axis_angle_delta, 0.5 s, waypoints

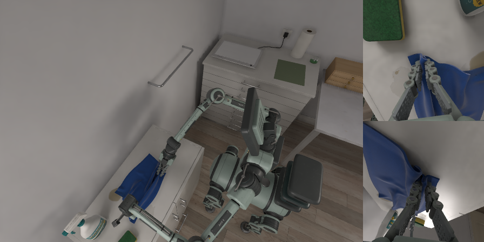R 528 296 826, 16 46 -87, -98 -1 -19, 7. L 538 564 823, 12 8 -99, 99 0 12, 7. Camera 207 594 1901, 29 -52 -80, -88 -47 -1

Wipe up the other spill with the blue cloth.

right position: 8.5 0.0 -0.1; rotation: 0.13 -0.99 0.02 7.7; gripper: 0.5
left position: 9.7 -0.2 0.0; rotation: 0.29 -0.96 0.01 7.0; gripper: 0.5
